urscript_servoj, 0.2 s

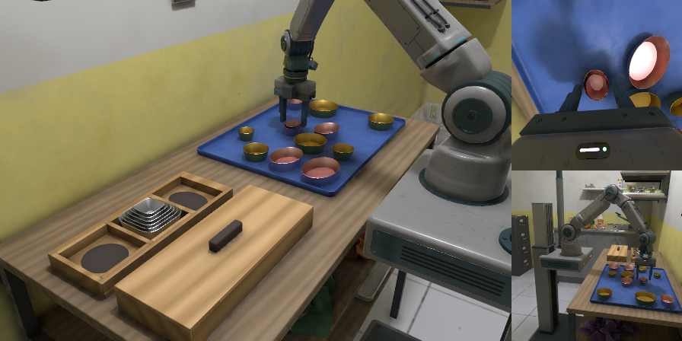R joints 5 45 -23 97 24 43 49, 565 -196 47, 0 0 -100, -100 -2 0, 58. Torso joints 524. Base. Camera -45 866 540, 50 -72 -48, -82 -57 0
servoj([0.0823, 0.7795, -0.4059, 1.6902, 0.4153, 0.7564, 0.8598])
rq_move(120)
set_torso([0.524])
set_base([0.000, 0.000, 0.0000])

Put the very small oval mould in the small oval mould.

servoj([0.0851, 0.7877, -0.4019, 1.6900, 0.4188, 0.7483, 0.8572])
set_base([0.000, 0.000, -0.0003])
